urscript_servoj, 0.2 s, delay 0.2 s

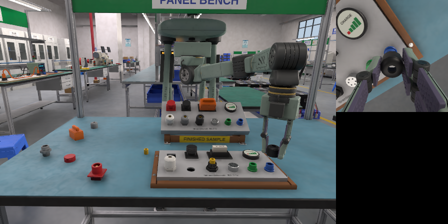R joints -36 100 92 46 81 95 -152, 893 153 92, 0 0 -100, 61 79 0, 31. Torso joints 598. Base. Camera 1428 -147 336, -97 1 -26, 1 100 1
servoj([-0.6283, 1.7477, 1.6111, 0.7997, 1.4194, 1.6630, -2.6591])
rq_move(190)
set_torso([0.598])
set_base([0.000, 0.000, 0.0000])

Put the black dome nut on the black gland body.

servoj([-0.6299, 1.7475, 1.6104, 0.8001, 1.4186, 1.6630, -2.6583])
rq_move(254)
set_base([0.000, -0.069, -0.0008])
